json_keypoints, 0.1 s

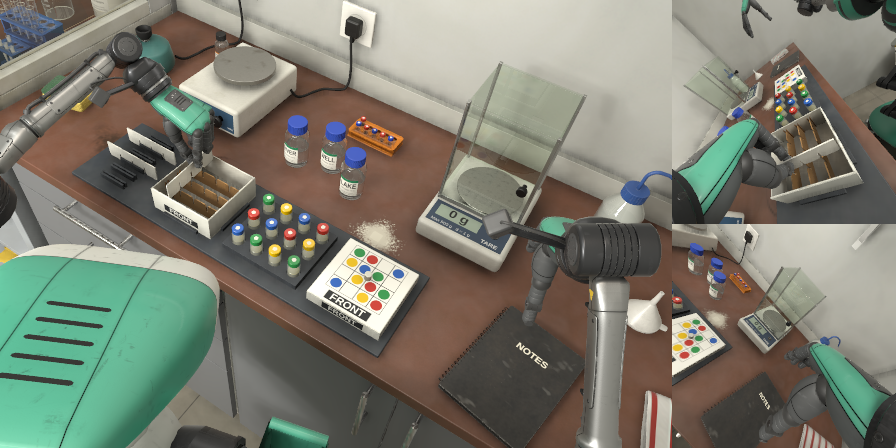R 434 -433 1138, 0 -1 -100, 100 0 0, 96, tips 15 -12 123, 21 106 124, 4 106 125, -13 107 122, -28 104 102. L 612 154 983, -4 -13 -99, 8 99 -14, 0, tips 15 -39 124, 17 -52 126, 7 -44 64, -10 -42 58, -21 -42 52. Base. Camera -67 -270 1724, 64 14 -76, 30 -95 8
{"right": {"points": [433.7, -431.6, 1258.2, 376.1, -432.6, 1138.1, 492.1, -432.6, 1138.4], "thumb": [15.0, -12.0, 123.1], "index": [21.1, 105.6, 124.2], "middle": [4.0, 106.3, 125.3], "ring": [-12.5, 106.7, 121.6], "little": [-28.1, 104.4, 102.2]}, "left": {"points": [617.4, 170.2, 1102.0, 613.1, 164.2, 981.8, 611.5, 144.5, 984.5], "thumb": [15.4, -39.2, 124.2], "index": [16.7, -51.6, 125.7], "middle": [6.6, -44.2, 64.1], "ring": [-9.8, -41.9, 57.9], "little": [-21.4, -41.7, 52.4]}, "base": [0.0, 0.0, 0.000]}

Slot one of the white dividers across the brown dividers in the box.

{"right": {"points": [433.7, -431.6, 1258.3, 376.0, -432.5, 1138.1, 492.0, -432.6, 1138.5]}, "left": {"points": [617.2, 170.5, 1092.4, 612.9, 164.6, 972.2, 611.3, 144.8, 974.9], "thumb": [17.7, -46.4, 122.1], "index": [18.0, -44.6, 122.7], "middle": [6.6, -44.3, 64.0], "ring": [-9.9, -41.3, 57.9], "little": [-20.5, -40.8, 53.1]}, "base": [0.0, 0.1, 0.000]}
